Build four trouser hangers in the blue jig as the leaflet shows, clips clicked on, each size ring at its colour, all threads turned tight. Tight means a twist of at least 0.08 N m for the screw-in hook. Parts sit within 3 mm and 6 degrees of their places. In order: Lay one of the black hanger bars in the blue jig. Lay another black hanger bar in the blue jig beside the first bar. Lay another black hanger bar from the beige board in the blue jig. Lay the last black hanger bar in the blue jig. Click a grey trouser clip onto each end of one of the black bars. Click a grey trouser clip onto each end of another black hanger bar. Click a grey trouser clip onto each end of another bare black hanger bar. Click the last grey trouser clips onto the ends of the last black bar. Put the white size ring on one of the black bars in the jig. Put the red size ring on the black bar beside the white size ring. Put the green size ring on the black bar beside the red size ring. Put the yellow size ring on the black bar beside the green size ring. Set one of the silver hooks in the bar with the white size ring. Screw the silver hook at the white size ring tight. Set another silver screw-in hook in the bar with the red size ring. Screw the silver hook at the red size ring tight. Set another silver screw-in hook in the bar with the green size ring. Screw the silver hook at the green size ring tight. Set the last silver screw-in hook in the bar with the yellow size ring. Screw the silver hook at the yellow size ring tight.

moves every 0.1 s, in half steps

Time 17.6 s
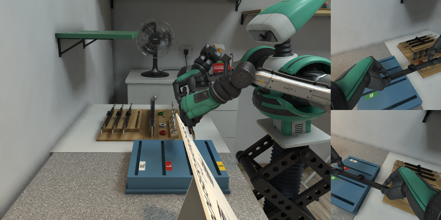C518 R520569482502589454400500496000t516539624i516557625m507545563r490543556l478542551e542566582 L519571437498587549600500503000t516462624i516444625m506455563r490458556l478459551e626545392

R557532411t509522491i504482493e493488426 L559534409i504518492
R557540413e502504423 L557542413e568512519
R554546418e507506428 L554548418500500498500i502520491
R550546426t507521491i500478490e505488440 L547548433i496522489
R534534447e501476462 L532536457
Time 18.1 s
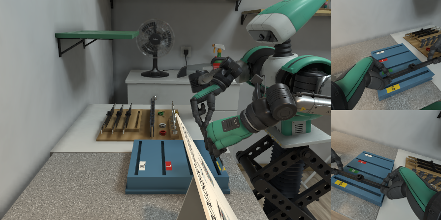C518 R534579461501589455400500497000t518540624i520557626m507545563r490543556l478542551e541564564 L534581415499587550600500503000t517462624i520444625m506455563r490457556l478459551e643547397

R517518473e497476481 L516520479t506479491i500520491
R505506493i503482493e497482495 L505506493i503518492
R500502498e496482501 L500502498
Ri504481492e498480502 Li500521490
L501500504i495523489
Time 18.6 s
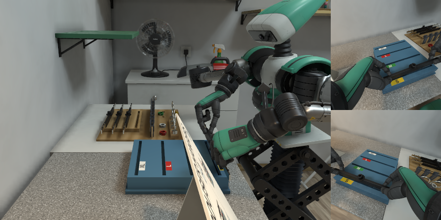C518 R536582458501589455400500496000t517540624i517557625m507545563r490543556l478542551e541558562 L536584411499587550600500503000t519461624i523444626m506455563r490457556l478459551e645547397

hold
Rt504520491i499477489e498494500 Lt507480491i503519492
hold
hold
R502506502499500508500i502479491e499490504 L497504504498502510500
